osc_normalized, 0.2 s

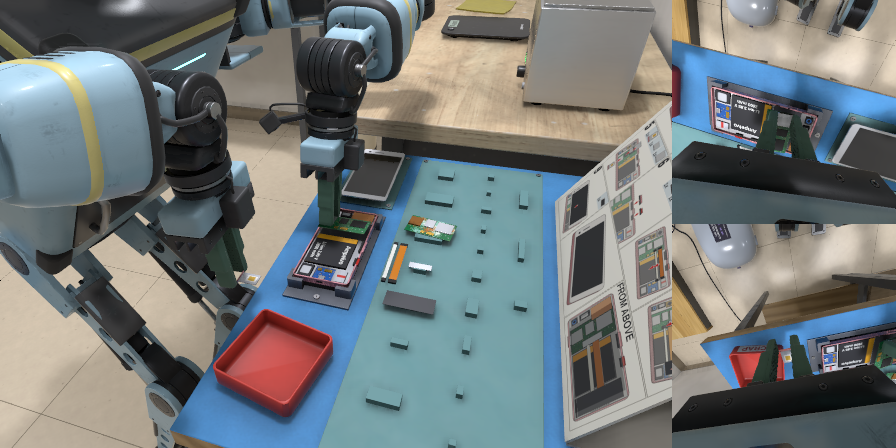R 368 -155 68, 9 2 -100, -15 99 0, 18. L 404 30 40, 2 -18 -98, -14 97 -18, 18. Base. Camera 689 -484 468, -37 70 -61, 89 45 -4

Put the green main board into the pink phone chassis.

[0.000, 0.000, 0.000, 0.000, 0.000, 0.000, 0.78, -0.004, 0.011, -0.037, 0.000, -0.025, 0.007, 0.78, 0.000, 0.000, 0.000]
